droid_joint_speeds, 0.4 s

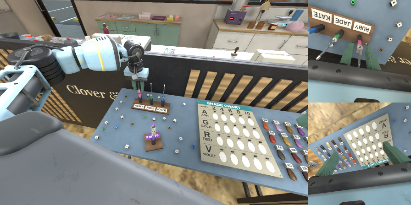R joints 130 57 -83 114 -69 107 -120, 399 -280 1180, 0 0 -100, 0 100 0, 110. L joints 109 44 -95 83 -89 86 -128, 557 292 979, 0 0 -100, -23 97 0, 31. Torso joints 469. Base. Head 22 47. Camera 146 30 1388, 63 26 -73, 38 -92 0

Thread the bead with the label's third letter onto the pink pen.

[0.00, 0.00, 0.00, -0.01, 0.00, 0.00, -0.01, 0.00, 0.03, 0.20, 0.04, 0.86, -0.04, 0.05, 0.44, 0.72, 0.000, 0.000, 0.000, 0.000, 0.00, 0.00]
